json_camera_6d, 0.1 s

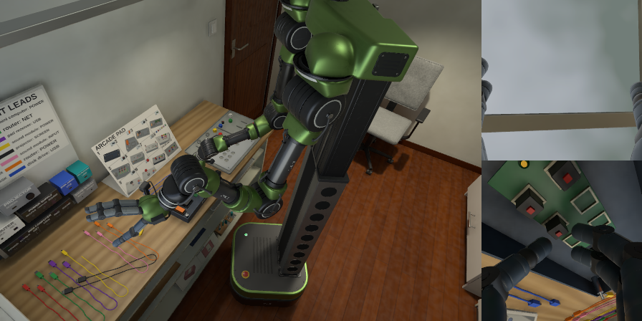R -237 103 1459, -25 87 42, 52 49 -70, 17, tips 0 -18 145, 12 18 147, -12 16 146. L -320 163 676, -89 37 -27, 5 65 76, 126, tips 0 75 145, 12 -74 147, -12 -74 147. Base. Camera 1184, 7 -69 -72
{"right": {"position": [-0.237, 0.103, 1.459], "rotation": [0.817, -0.042, 0.575, 0.520, 0.486, -0.703], "gripper": 0.017, "thumb": [0.000, -0.018, 0.145], "index": [0.012, 0.018, 0.147], "middle": [-0.012, 0.016, 0.146]}, "left": {"position": [-0.320, 0.163, 0.676], "rotation": [-0.455, -0.659, 0.598, 0.045, 0.654, 0.755], "gripper": 0.126, "thumb": [0.000, 0.075, 0.145], "index": [0.012, -0.074, 0.147], "middle": [-0.012, -0.074, 0.147]}, "base": [0.000, 0.000, 0.000]}

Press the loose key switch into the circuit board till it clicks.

{"right": {"position": [-0.229, 0.106, 1.446], "rotation": [0.878, -0.231, 0.418, 0.474, 0.539, -0.696], "gripper": 0.019, "thumb": [0.000, -0.019, 0.145], "index": [0.012, 0.018, 0.147], "middle": [-0.012, 0.017, 0.146]}, "left": {"position": [-0.320, 0.163, 0.676], "rotation": [-0.455, -0.659, 0.598, 0.045, 0.654, 0.755], "gripper": 0.126, "thumb": [0.000, 0.075, 0.145], "index": [0.012, -0.074, 0.147], "middle": [-0.012, -0.074, 0.147]}, "base": [0.000, 0.000, 0.001]}
